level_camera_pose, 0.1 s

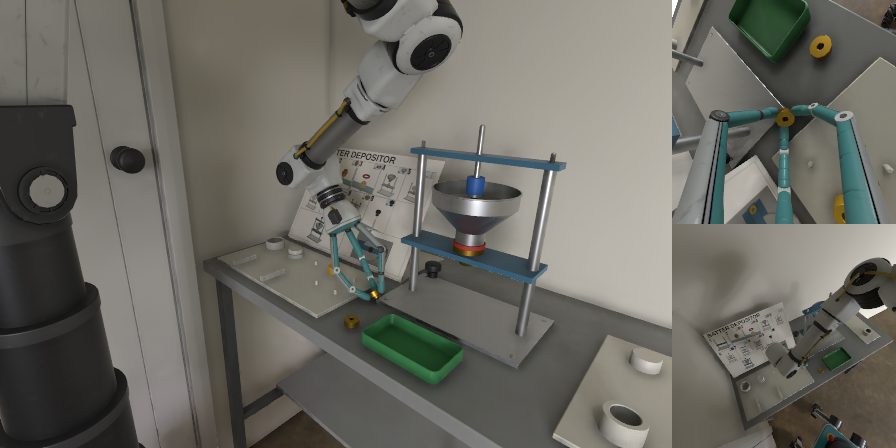R 82 390 715, 42 83 -37, -70 55 46, 23, tips 0 -16 198, 17 9 199, -17 10 199. Base. Camera 402, 0 32 95, 100 0 0
R520598429542583463430555546023t500500500i500500500m500500500 B500500500

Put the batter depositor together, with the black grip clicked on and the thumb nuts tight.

R520597429542583463430555546008t500514495i477487490m523488491
